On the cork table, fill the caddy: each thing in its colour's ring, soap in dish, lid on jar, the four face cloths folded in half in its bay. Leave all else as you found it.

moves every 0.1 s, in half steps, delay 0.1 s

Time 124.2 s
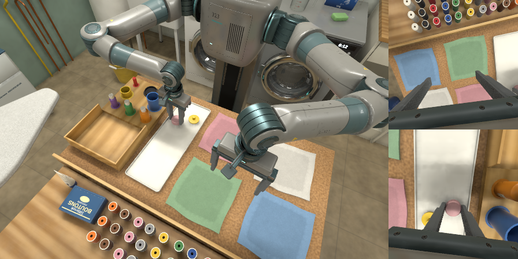C556 R481694396500600500415500553045e408621439 L529650309500600500415500553128e608595338

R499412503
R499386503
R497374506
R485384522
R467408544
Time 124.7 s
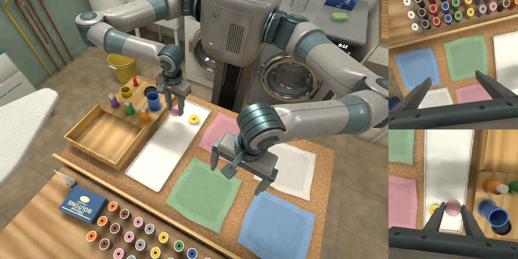C556 R481676396500600499415500553046e408611439 L529650309500600500415500553128e608595338

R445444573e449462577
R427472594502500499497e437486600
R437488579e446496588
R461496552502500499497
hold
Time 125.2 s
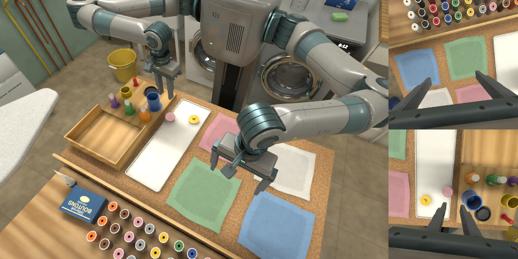C556 R470666409500600499415501553036e399603453 L529649309500600500415500553128e608595338

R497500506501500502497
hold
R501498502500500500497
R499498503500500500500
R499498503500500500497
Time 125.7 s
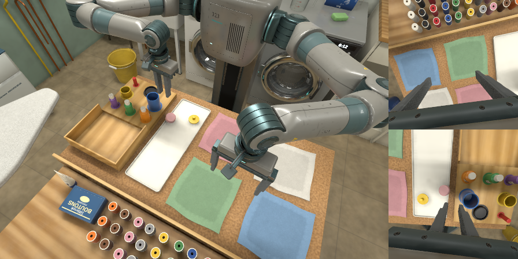C556 R469666410500600500415500553030e397603455 L529650309500600500415500553128e608595338

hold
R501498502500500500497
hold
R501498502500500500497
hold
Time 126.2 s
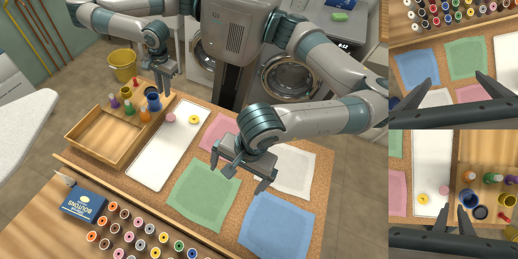C556 R469666410500600500415500553021e397603455 L529650309500600500415500553128e608595338

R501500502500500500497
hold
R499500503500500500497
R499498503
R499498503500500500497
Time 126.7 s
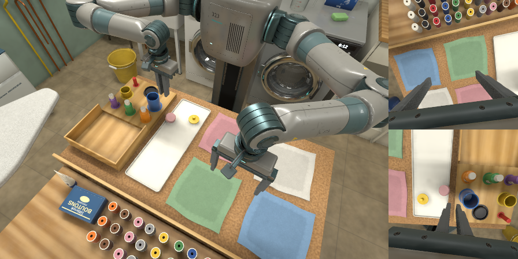C556 R469666410500600500415500553015e397604455 L529650309500600500415500553128e608595338

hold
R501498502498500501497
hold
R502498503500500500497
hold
